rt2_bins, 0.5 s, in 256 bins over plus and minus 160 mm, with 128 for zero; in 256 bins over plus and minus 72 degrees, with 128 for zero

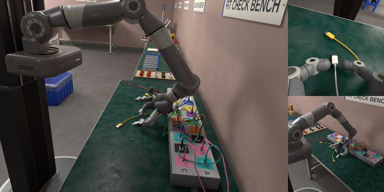R 489 68 781, -72 -15 -68, -30 95 11, 23, tips 0 -24 158, 30 125 157, 0 22 160, -30 125 157. Base. Camera 689 -799 1280, -20 90 -39, 97 24 6

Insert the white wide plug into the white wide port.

0 123 127 116 127 125 128 217 128 128 128 128 128 128 128 128 128 128 128 128 128 128 128
